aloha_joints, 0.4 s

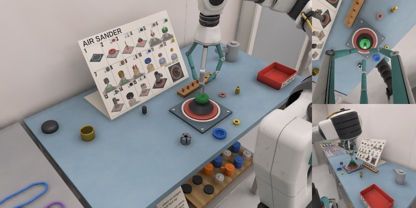R joints 109 51 -85 112 -76 101 57, 438 -157 156, 0 0 -100, -99 -11 0, 40, tips 0 -28 199, 22 13 199, -22 13 199. Torso joints 282. Base. Camera -90 494 705, 60 -51 -62, -65 -76 -1
[1.904, 0.883, -1.491, 1.956, -1.329, 1.756, 0.994, 0.23, 0.000, -0.028, 0.199, 0.022, 0.013, 0.199, -0.022, 0.013, 0.199, 0.282, 0.000, 0.000, 0.000]

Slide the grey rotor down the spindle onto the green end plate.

[1.869, 0.664, -1.517, 2.051, -1.348, 1.656, 1.188, 0.27, 0.000, -0.029, 0.200, 0.026, 0.015, 0.199, -0.026, 0.014, 0.199, 0.283, 0.000, 0.000, 0.000]
